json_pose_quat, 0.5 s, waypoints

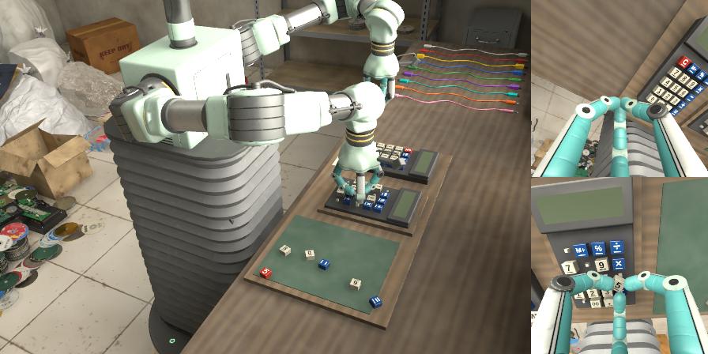R 488 -32 59, 1 0 -100, -58 -82 0, 17, tips 0 -17 133, 14 8 132, -14 8 133. L 425 315 122, 0 0 -100, 88 -48 -1, 0, tips 0 9 147, 7 -2 147, -6 -3 147. Base. Camera 769 -892 744, -43 70 -57, 88 47 -8
{"right": {"position": [0.488, -0.032, 0.059], "rotation": [0.002, -0.953, 0.302, -0.002], "gripper": 0.017, "thumb": [0.000, -0.017, 0.133], "index": [0.014, 0.008, 0.132], "middle": [-0.014, 0.008, 0.133]}, "left": {"position": [0.425, 0.315, 0.122], "rotation": [0.003, -0.859, -0.512, 0.000], "gripper": 0.000, "thumb": [0.000, 0.009, 0.147], "index": [0.007, -0.002, 0.147], "middle": [-0.006, -0.003, 0.147]}, "base": [0.000, 0.000, 0.000]}

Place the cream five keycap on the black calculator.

{"right": {"position": [0.488, 0.015, 0.058], "rotation": [0.000, -1.000, -0.002, -0.001], "gripper": 0.001, "thumb": [0.000, -0.013, 0.130], "index": [0.009, 0.006, 0.130], "middle": [-0.010, 0.005, 0.130]}, "left": {"gripper": 0.001, "thumb": [0.000, 0.005, 0.145], "index": [0.002, 0.001, 0.144], "middle": [-0.001, 0.000, 0.144]}}
